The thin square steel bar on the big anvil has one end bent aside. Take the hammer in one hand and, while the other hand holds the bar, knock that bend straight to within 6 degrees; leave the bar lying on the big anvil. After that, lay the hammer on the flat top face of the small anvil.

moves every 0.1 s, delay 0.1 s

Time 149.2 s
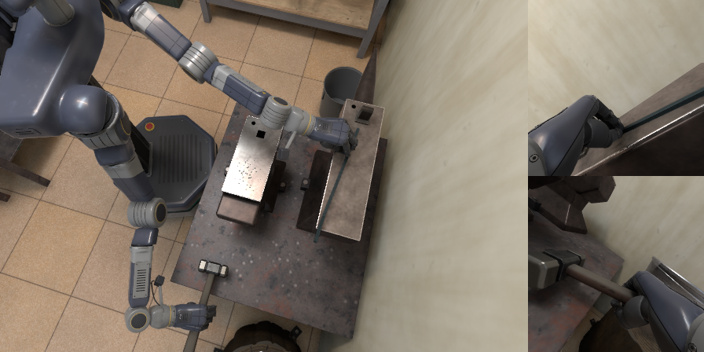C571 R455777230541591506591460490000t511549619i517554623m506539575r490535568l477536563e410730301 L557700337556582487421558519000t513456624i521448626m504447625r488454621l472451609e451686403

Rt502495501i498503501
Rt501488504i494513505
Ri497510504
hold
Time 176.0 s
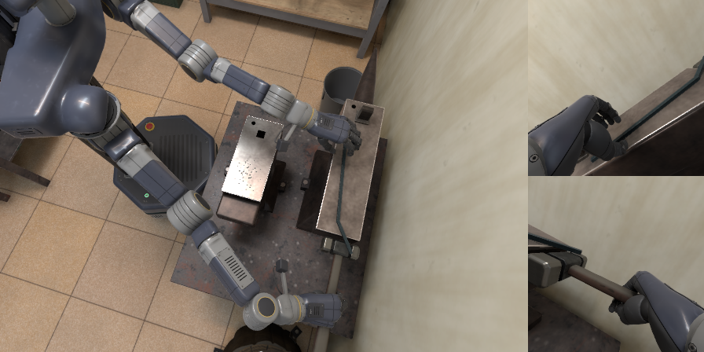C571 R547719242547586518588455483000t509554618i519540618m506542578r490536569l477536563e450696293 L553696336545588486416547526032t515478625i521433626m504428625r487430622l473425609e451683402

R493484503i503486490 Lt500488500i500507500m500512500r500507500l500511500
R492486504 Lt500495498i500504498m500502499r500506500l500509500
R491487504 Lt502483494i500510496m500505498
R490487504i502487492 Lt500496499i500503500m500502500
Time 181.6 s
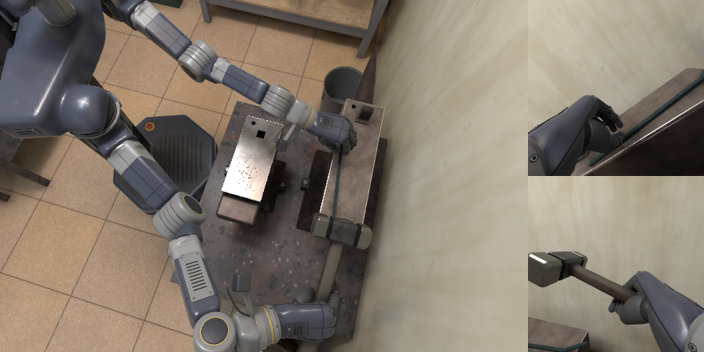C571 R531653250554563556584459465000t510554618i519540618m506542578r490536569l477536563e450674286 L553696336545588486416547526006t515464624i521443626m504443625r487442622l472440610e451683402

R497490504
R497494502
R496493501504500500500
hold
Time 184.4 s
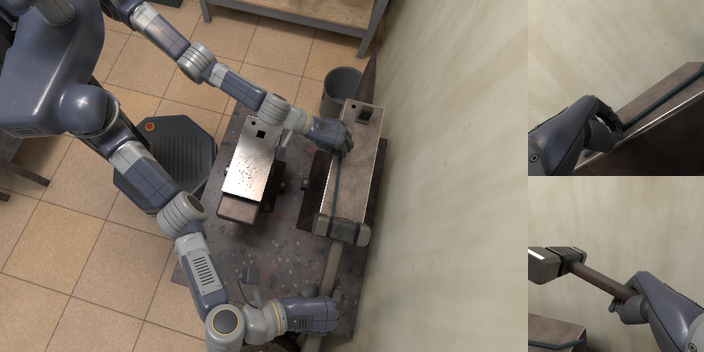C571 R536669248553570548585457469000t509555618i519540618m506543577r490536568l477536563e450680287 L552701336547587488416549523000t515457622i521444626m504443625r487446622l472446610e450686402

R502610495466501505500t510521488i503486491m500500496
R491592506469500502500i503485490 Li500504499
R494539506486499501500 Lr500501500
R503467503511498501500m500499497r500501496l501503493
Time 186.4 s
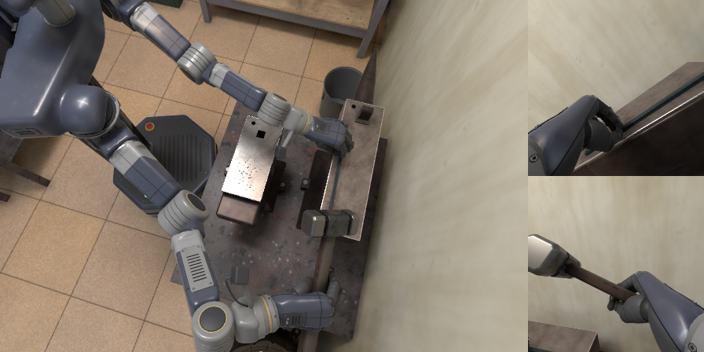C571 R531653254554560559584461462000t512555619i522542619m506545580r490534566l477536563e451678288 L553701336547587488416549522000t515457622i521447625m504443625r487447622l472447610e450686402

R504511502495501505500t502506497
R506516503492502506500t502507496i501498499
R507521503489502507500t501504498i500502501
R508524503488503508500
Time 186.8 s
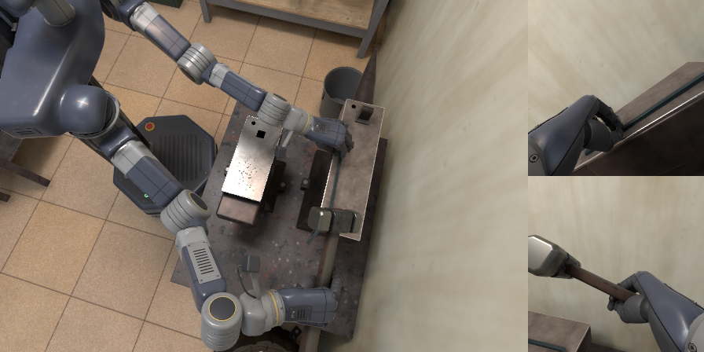C571 R533661254551570549586463464000t512556618i522542618m506545581r490534566l477536563e452681289 L553701336547587488416549522000t515457622i521447625m504443625r487447622l472447610e450686402

R509526503488503509500t500500501i499505503
R509525503487503509500t501504499i500500501
R509525503487503508500t501500501i500503502e499510503
R509525503488503508500t502504498i501499499
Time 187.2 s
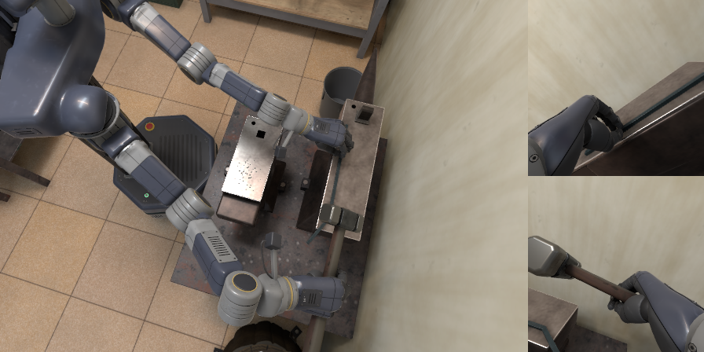C571 R538675254542586528589466469000t511554619i522543620m506545581r490534567l477536563e453687292 L553701336547587488416549522000t515457622i521447625m504443625r487446622l472447610e450686402

R508525502489503508500t501503499i500501500
R509525503489503507500t501504498
R508525504490503506500t501500500i500504502
R506523503493502505500t501501500i501502501
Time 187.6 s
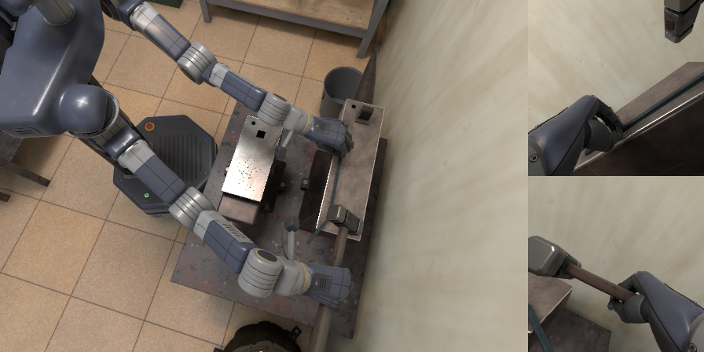C571 R542688254532595506592471473000t511554619i522544619m506545581r490534567l477536563e453693294 L553701336547587488416549522000t515457622i521447625m504443625r487446622l472447610e450686402

R503518502497502503500t500498501i500504502
R502513502500501501500t500497501i500505502
R501510501502500500500t501500500i500503501
R499510501503500500500t500496501i500505502
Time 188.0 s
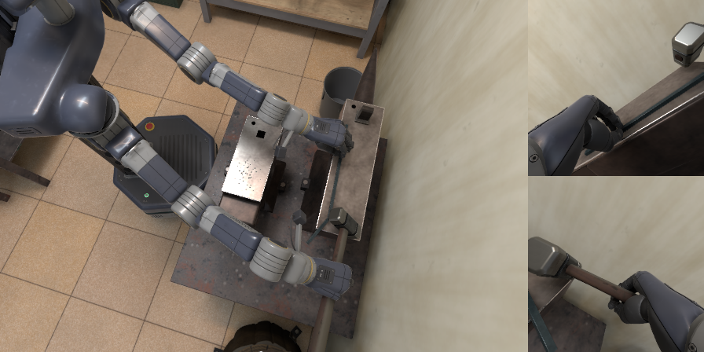C571 R544698254527596495592473473000t511553620i521546620m506545581r490534567l477536563e452699297 L553701336547587488416549522000t515457622i521447625m504443625r487446622l472447610e450686402

R498511502t500497501i501505502
R500514502503500500500t500496502i501506503
R500516502502500501500t500494503i500507503
R500518503t501496502i500504502
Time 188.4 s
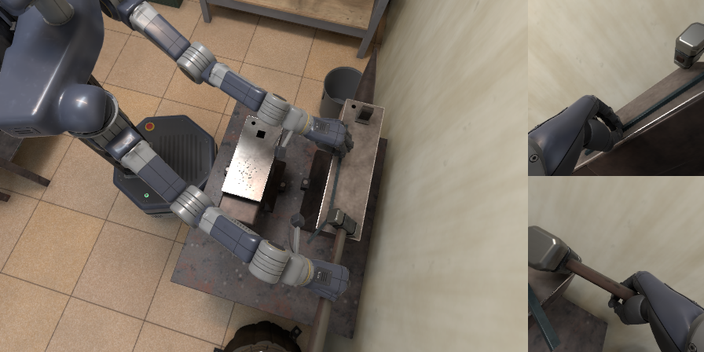C571 R543703254528596496592472473000t510551620i522549622m506544578r491535565l477536563e451702298 L552701336547587488416549522000t515457622i521446625m504443625r487446622l472447610e450686402

R501518504t501501500i500499500
R500518504t502504499i501496499m500499497 L499511502
R500517504t503517492i501482491m500499497r500502496
R501514503t502510495i501491495m500500497
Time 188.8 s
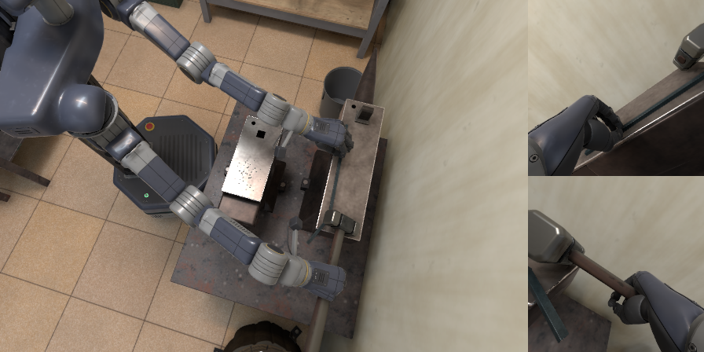C571 R543709254529596498592472473000t510550621i522549623m506543574r491535564l478537564e450705299 L552701336547587488416549522000t515457622i521446625m504443625r487446622l472447610e450685402

R500509503t503511495i504492496m500500497r500501496
R500506503t505517491i506487492m500500497 L500511503i500503499
Rt504517490i501491495m500500497l502502496 Lt501498499m500502499r501502499
Rt504518488i505491494m500500497 Lt501497499
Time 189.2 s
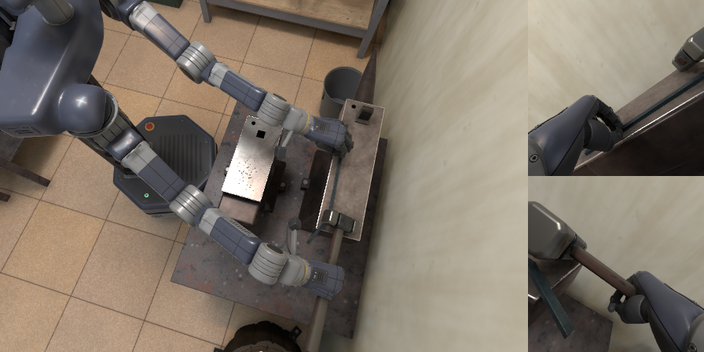C571 R543711254529596498592471474000t509555618i520538616m506544572r491535563l478537564e449707300 L552701336547587488416549522000t515457622i521446625m504443625r487446622l472447610e450685402

Rt505517490i506492494m500500497 Lt501496499i500504499
Rt505516491i506493494 L499511503t501495498m500503499r500501500
R500503501t504512495i504497497m500500497 Lt501494498i499505498
R499501501501501504500t503508498i501500499 Lt501493498i499506498m500504499
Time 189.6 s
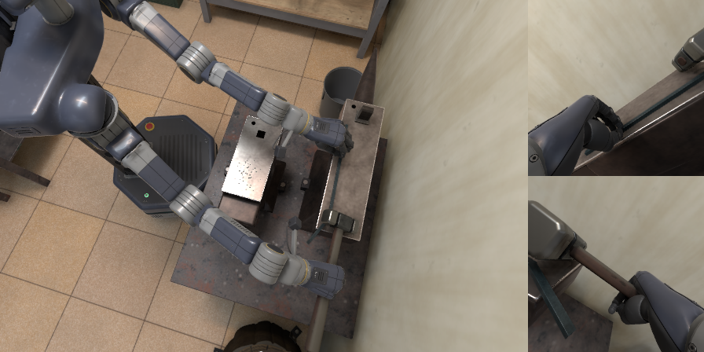C571 R544711254529596497592471474000t508556617i520536614m506545571r491535563l479538564e449707300 L552701336547587487416549522000t515457622i521446625m504443625r488446621l472447610e450685402

R497499502502501506500t502504500i504506502 Lt501492497
R496497502502502506500t502501501i504508503m500500497l501501496 Lt501491496i500507497r500502499l500501500
R496495501501502506500t501500502i504508504 Lt502490496i500508497m500505498
R496495501502501506500t500499501i502507503l501501496 Lt502490496i499508497
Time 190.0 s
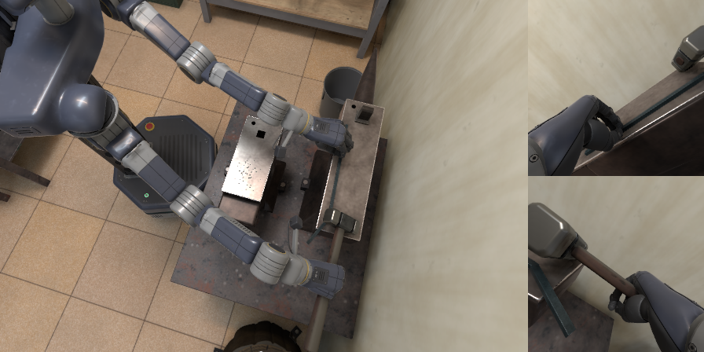C571 R542710255525597498593476474000t510554620i523543617m506545572r491536563l478538564e450705299 L552701336547587487416549522000t515456622i521447625m504443625r488447621l472448610e450685402

R496494501503501505500i499505503 Lt502489496i499509497
R495494501502501504500t500501500i497502502 Lt502488495i499509496m501505498
R495495501502501504500 Lt502487494i499510496m501506498
R496497501503501504500
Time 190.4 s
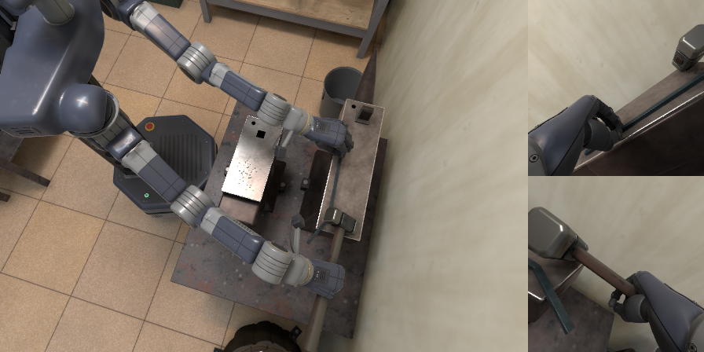C571 R541709255519598499595482474000t508550622i521549620m506545572r491536563l478538564e451702298 L553701336547587487416549522000t515456622i521447625m504443625r488448621l472448610e450686402

R496499502503500505500t501502500
R496502502503500504500 Lt503486494i499511496
R497504502502500504500t502502500 Lt503486493i499512495r500501500
R497506502502501504500 Lt503485493m500507497
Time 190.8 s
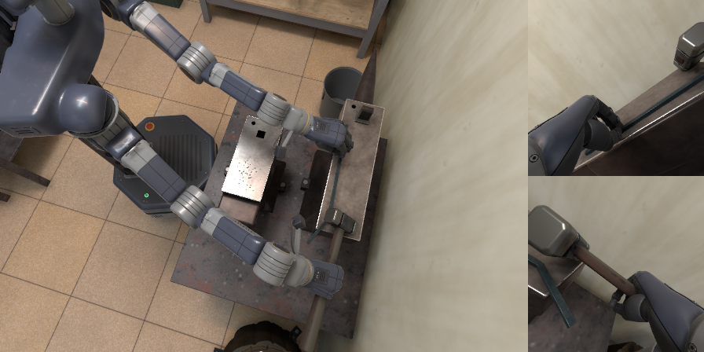C571 R539710256513599502596487473000t508549623i521548620m506545572r491536563l478538564e451700297 L552700336547587488416549522000t514454621i521447625m504443625r488448621l472448610e450686402

R497506502502501504500 Lt504484493i499513495r500501500
R497508503502500504500t502504499i500499500m500500497 Lt504484492i500513494r500502499
R497508503502500505500 Lt504483492i500514494m500508497
Rm500500497 Lt504482491i499515493m500508496
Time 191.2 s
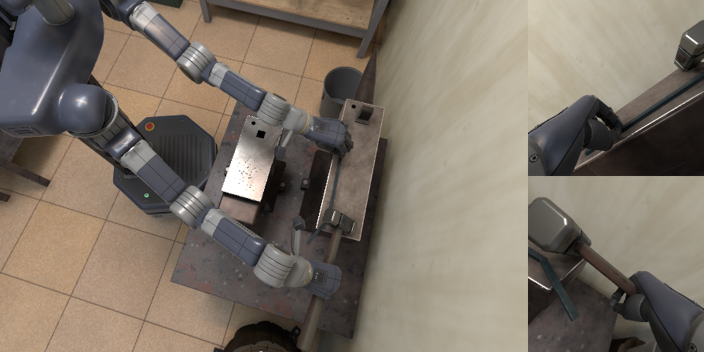C571 R537712256509599504596492473000t508549623i521548621m506546571r491536563l479538564e451700297 L552700336547587488416549523000t514452621i522446625m504443625r487448621l472448610e450685402

R500504502 Lt504481490
Rm500500497 Li498516493m501509496
R500499501500500500500 L500500501500500500500t505480489
Lt505479488i499517492r501502500
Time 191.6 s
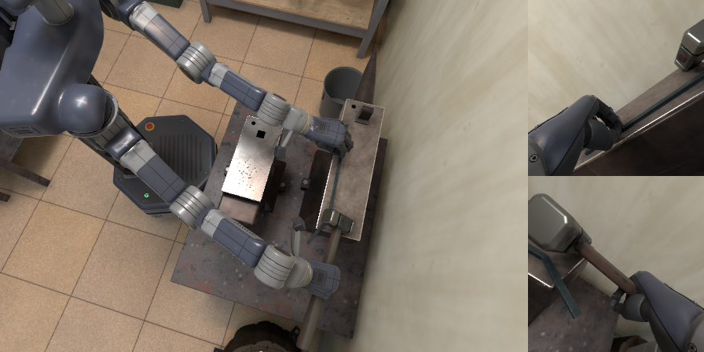C571 R537712256509599505596493474000t508549623i521548621m506546570r491536563l479538564e451699297 L552700336547587488416549522000t514452621i521446625m504443625r487449620l472448610e450685402

Lt505478488i498517492m500510496
Lt504477486m500510495
L498501501t504476486r500502499
R500501501t502507498i500496498 L498501501t504475485
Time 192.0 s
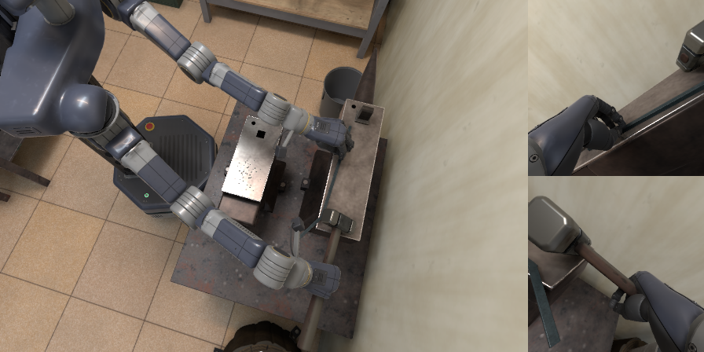C571 R537712256510599505596492475000t508549623i521548621m506546570r491536562l479538564e451700297 L553700336548587488416549522000t516452621i527447625m504443626r488451620l472448610e450685402

R501500501499501500500t503518491i502486492r500501498 Li492517492m500512494
R503500500499501498500t505527484i504479487
R504500499498501496500t506527483i506480487
R505500499498501495500t505520489i506489493m500500498r500500498l501500498
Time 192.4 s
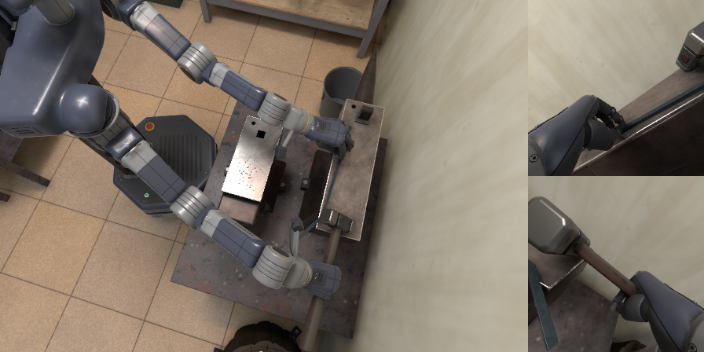C571 R538712256513599504596488475000t507555620i520538615m506546570r491536563l479538564e451701297 L553700336548587488416549522000t516452621i528448625m503443626r488452619l472448610e450686402

R506499499498501495500t502503499i502504502m500499499r500501500
R506498499497502495500t498473508i499531509m500499501r499503502
R506499499497502494500t497457507i500547508m500500502r499502502
R507499498498502494500t497453503i498540505m500500502r499503500
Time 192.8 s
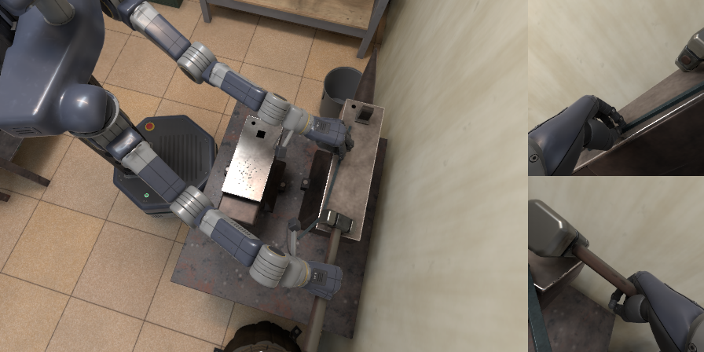C571 R541712255523597499595478476000t507540625i522556622m506545571r491536565l479538565e450704298 L553700336548587488416549522000t516452621i528448625m503443626r488452619l472448610e450686402

R506499498498501494500t503467498i498524500m500499502r500503501l501501496
R505497499498501494500t508480496i497509500m500498503
R505497499498501494500t512492495m500498501r500504501l501501495
R505497499498501494500t510500496m500499500l501501495
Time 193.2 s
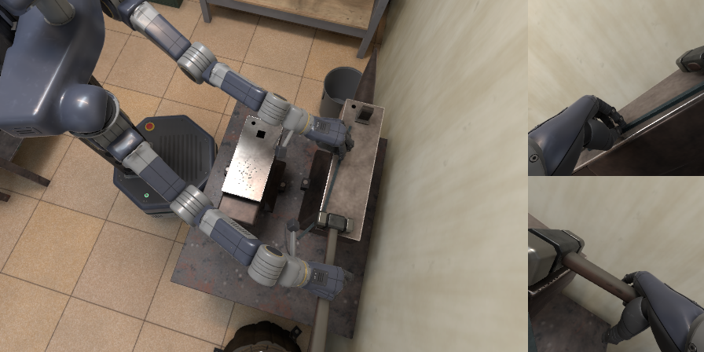C571 R544711253532594495592467477054t511498624i518589624m506544575r491539567l479538564e449707300 L553700336548587488416549522000t516452621i528448625m503443626r488452619l472448610e450686402

R505497498498500494500t501507501i498500501r499503499l501502494
R505497498497500494500t499508503r499502498l501502494
R504497498497500493500t499508502
R504497498498500493500t499505501i500499500l501503494
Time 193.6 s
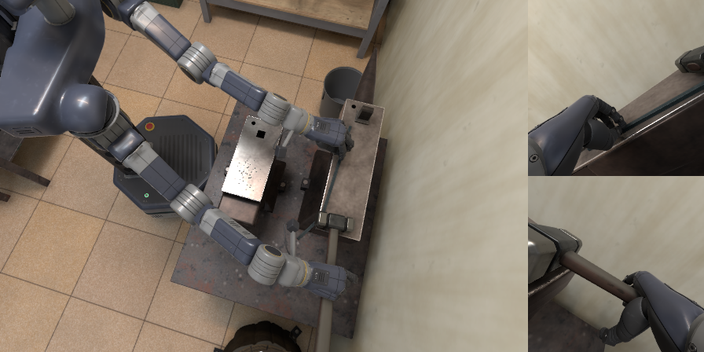C571 R547711252541591491588458479048t516503624i516589625m506543574r490541567l479537563e448710301 L553700336548587488416549522000t516452621i528448625m503443626r488452619l472448610e450686402

R505497497498501493500t499503500r500501498
R505498497498501493500l500504493
R504498498498501494500r500501498
R503498498498501495500i499500501r500500497
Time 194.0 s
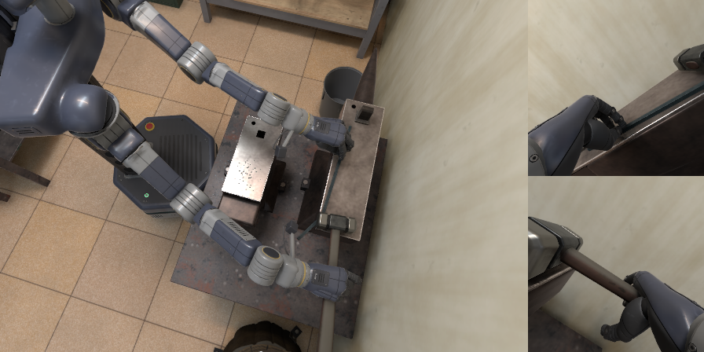C571 R550710251550586489584449481044t515507624i516588625m506543574r490541567l479537562e447712303 L553700336548587488416549522000t516452621i528448625m503443626r488452619l472448610e450686402

Rl500504493
Rl500505493
Rt500500499
Rr500500498l500505493
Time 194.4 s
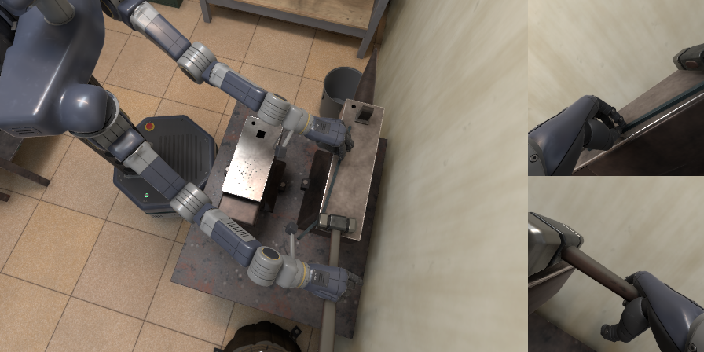C571 R551710251552584488582446482044t515507624i515588626m506543574r490541566l480537562e447712303 L553700336548587488416549522000t516452621i528448625m503443626r488452619l472448610e450686402

R498498500500501501500t500499500
R498498501501501503500
R497498501502501505500t500499500l500505493
R496498502503501507500
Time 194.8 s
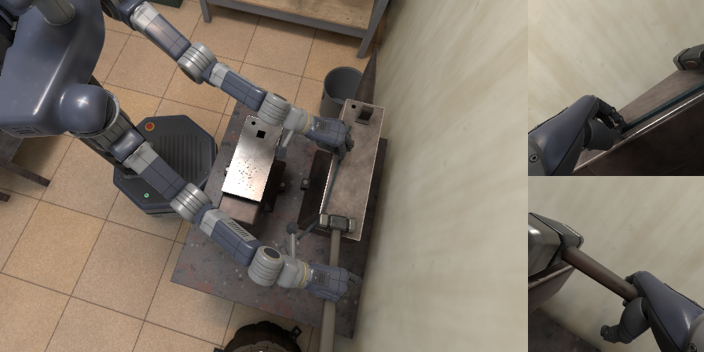C571 R551711251549586488584449481045t515506624i515588626m506543574r490541566l480537562e447712303 L553700336548587488416549522000t516452621i528448625m503443626r488452619l472448610e450686402

R495497502503501508500
R495498502503501508500l500505493
R495498502503500508500r500500498
R495498502503500509500t500501501
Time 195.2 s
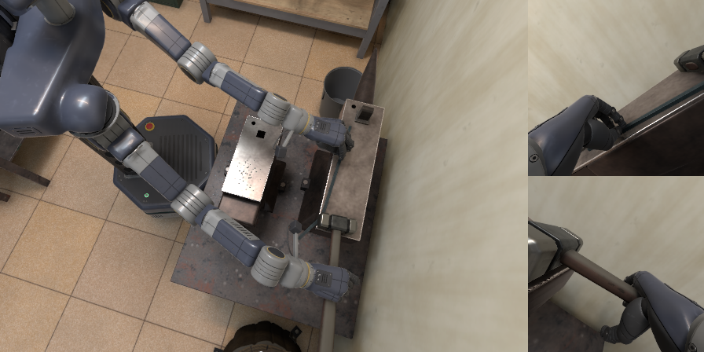C571 R549711252538592492590461479045t515505624i515588626m506543574r490541566l479538562e449708301 L553700336548587488416549522000t516452621i528448625m503443626r488452619l472448610e450686402

R495498502503501509500l500505492
R494498502504501508500
R494499502504500509500t501501500
R495498502503500509500
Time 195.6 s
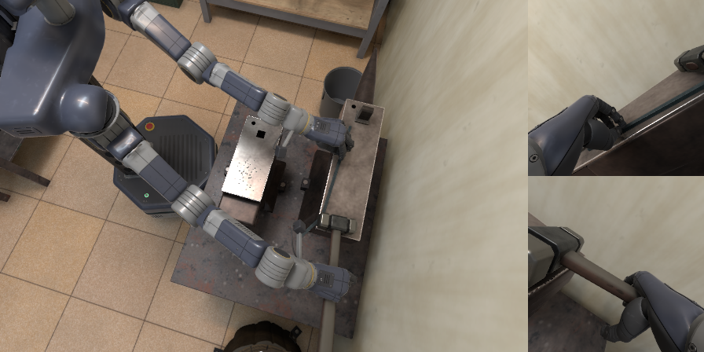C571 R546712252527596495594473478045t515506625i515588626m506543574r490541566l479539562e451704299 L553700336548587488416549522000t516452621i528448625m503443626r488452619l472448610e450686402

R495498502503500509500r500499498
R495499503504500510500
R496499503504500510500t501500500l500503491
R496499503503500510500 L498501501
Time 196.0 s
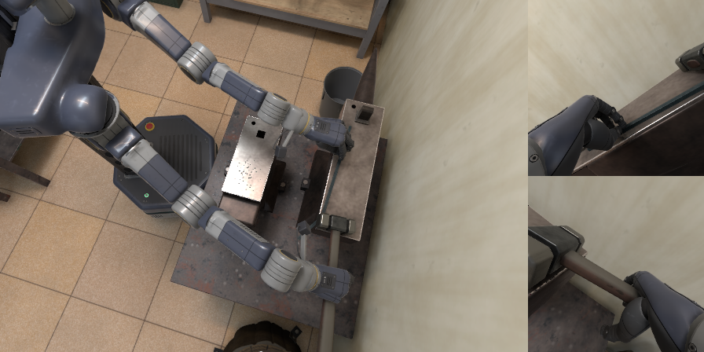C571 R544713252514599499596486477044t516506624i515588626m506543574r490540566l479539563e453698297 L553700336548587488416549522000t516452621i528448625m503443626r488452619l472448610e450686402

R495499503503501510500
R495499503503501510500t501499500l500504491
R496499503502500508500
R497499503501500506500t501500500r500500499
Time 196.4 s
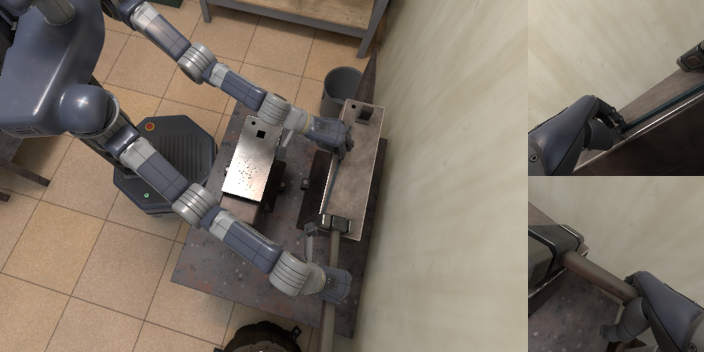C571 R542713253501600504597499477045t517506624i515588626m506543574r490540566l478539562e455690296 L553700336548587488416549522000t516452621i528448625m503443626r488452619l472448610e450686402

R498499503t501500500l500503491
hold
Rt501500500
Rt501501500
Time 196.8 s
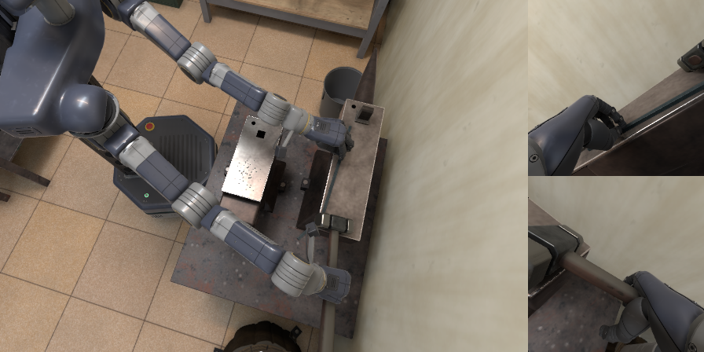C571 R541713253499600504597502477046t517505624i515588626m506543574r490540566l478538562e456687296 L553700336548587488416549522000t516452621i528448625m503443626r488452619l472448610e450686402

Rl500503490
hold
hold
Rl500503490
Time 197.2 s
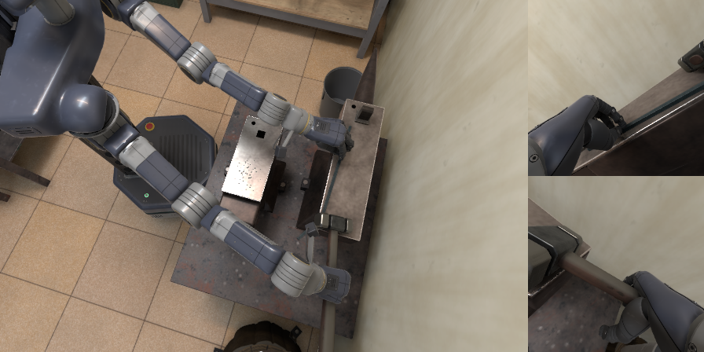C571 R541713253499600504597502478046t517505624i515588626m506543574r490540566l478538562e456687296 L553700336548587488416549522000t516452621i528448625m503443626r488452619l472448610e450686402

Rt501502500
R497502503
R495504504r501501499
R493505505
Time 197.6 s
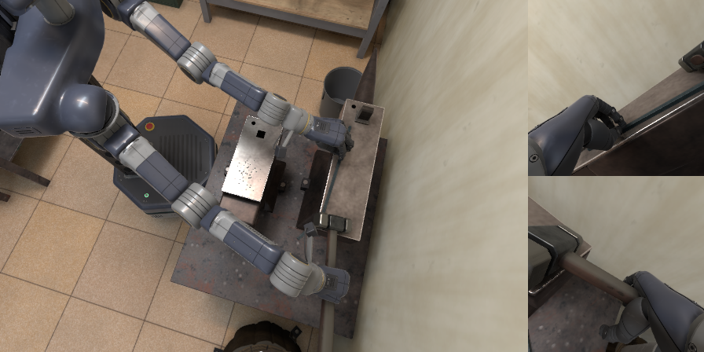C571 R540713253499600504597502478045t518506624i515588626m506543574r490540566l478538562e456688295 L553700336548587488416549522000t516452621i528448625m503443626r488452619l472448610e450686402

R492505505
R492506505
R492506505
R493505505
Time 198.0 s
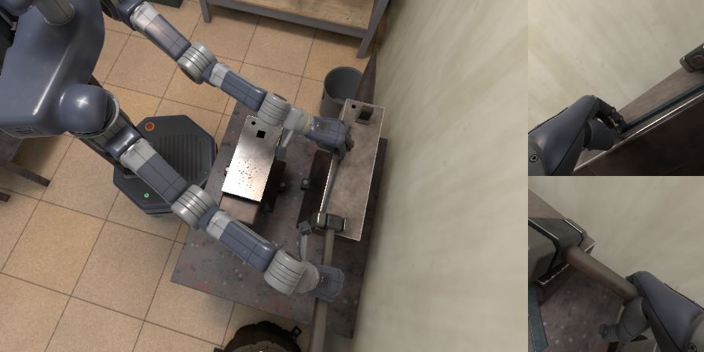C571 R537715254499600505597502477044t518506624i515588626m506543574r491541566l479538562e454694296 L553700336548587488416549522000t516452621i528448625m503443626r488452619l472448610e450686402

R494504504500500502500t500501501r499500500
R496502504
R497501503r499499500
hold
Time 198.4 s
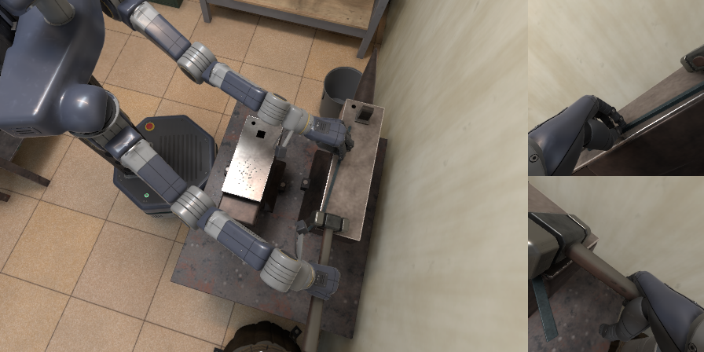C571 R536716255499600505597502476044t518507625i515588626m506543574r490541566l479538562e452697296 L553700336548587488416549522000t516452621i528448625m503443626r488452619l472448610e450686402

Rt500499500
hold
hold
R499503502t500499499
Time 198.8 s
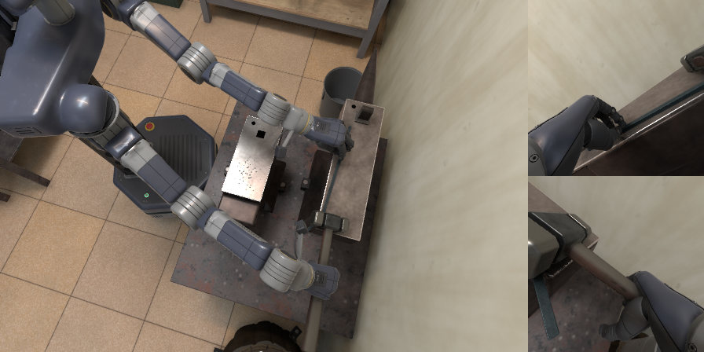C571 R535717255499600505597502476045t518506625i515588626m506543574r490540566l479538562e452697296 L553700336548587488416549522000t516452621i528448625m503443626r488452619l472448610e450686402

R499505502
R499507502l499502490
R500507502
Rl499503489
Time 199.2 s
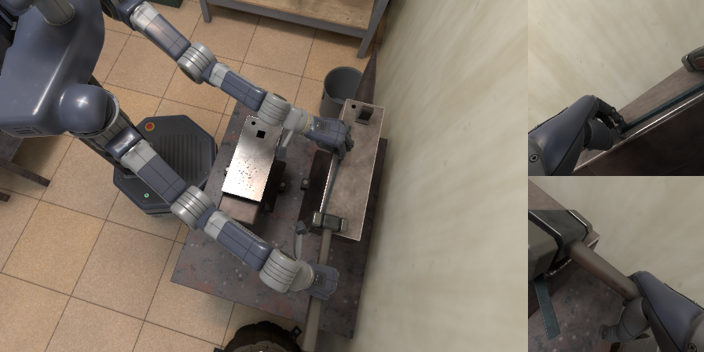C571 R535719255500600505597502476046t518505624i515588626m506543574r490540566l479538562e452698297 L553700336548587488416549522000t516452621i528448625m503443626r488452619l472448610e450686402

R499503502t498502501i500498500l500501492
R499501501i500497500l500501496
R500498501t498502501l500501497
R501496501t499501500i500497500
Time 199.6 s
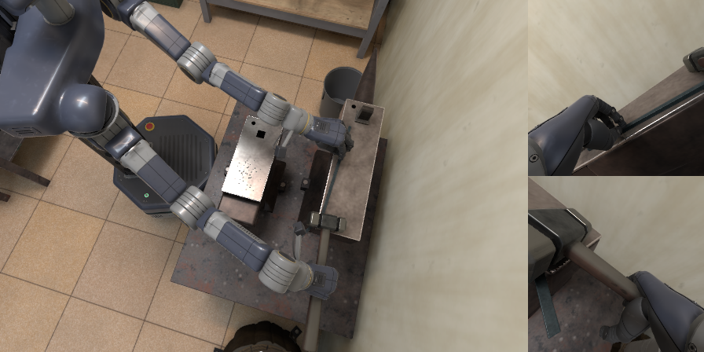C571 R535719255500600506597501477045t516504624i515586626m506543574r490540566l479539563e452698297 L553700336548587488416549522000t516452621i528448625m503443626r488452619l472448610e450686402

R501495501t499500500i500497500
R501494501i500497500l500500496
R501493501i500496499
R502493501i500496500
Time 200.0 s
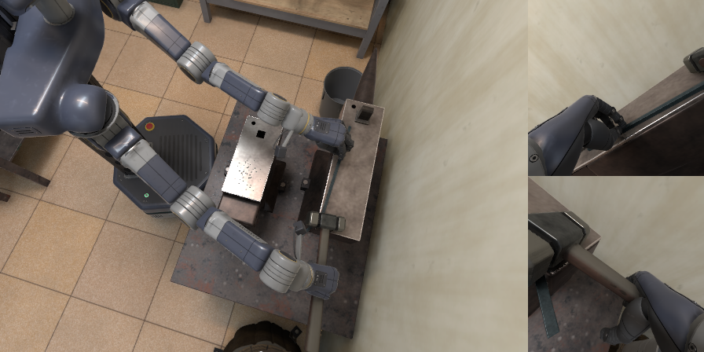C571 R536717255499600504598502478046t514502624i515582626m506543574r490540566l479539563e452697296 L553700336548587488416549522000t516452621i528448625m503443626r488452619l472448610e450686402

R502493501i500495500
R502492501i500495500
R501492501i500495500
R501492500i500495500
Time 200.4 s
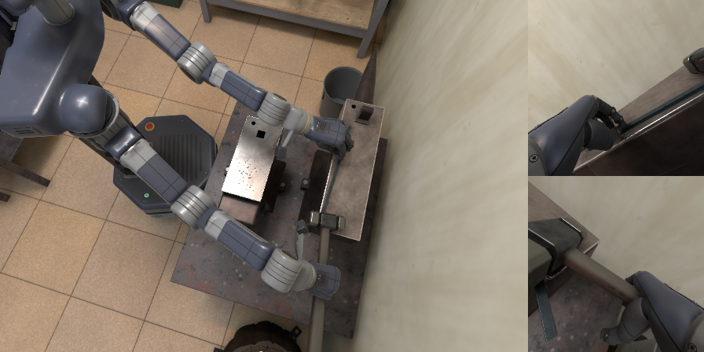C571 R536715255499600504598502478043t514502624i515576625m506543574r490540566l478539563e453696296 L553700336548587488416549522000t516452621i528448625m503443626r488452619l472448610e450686402

R502492500i500495500
R502492500i500495500
R501493500i500495500
R500493501i500495500
